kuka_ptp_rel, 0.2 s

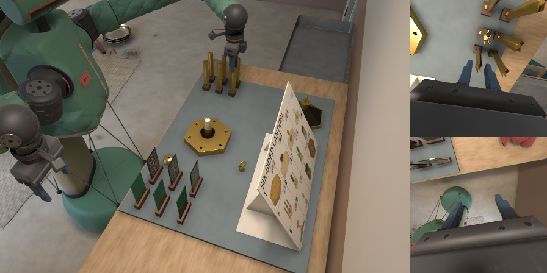R joints 71 126 -43 132 -60 104 -149, 272 -608 274, 0 0 -100, -28 -96 0, 72. L joints 99 30 -85 101 99 -97 -127, 741 17 160, 0 0 -100, 34 94 0, 27. Torso joints 491. Base. Camera 673 -1023 918, -4 66 -75, 100 2 -3

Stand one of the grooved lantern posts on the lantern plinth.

L: PTP_REL {A1 -1.01, A2 0.17, A3 -0.65, A4 0.48, A5 -1.08, A6 0.98, A7 0.10}
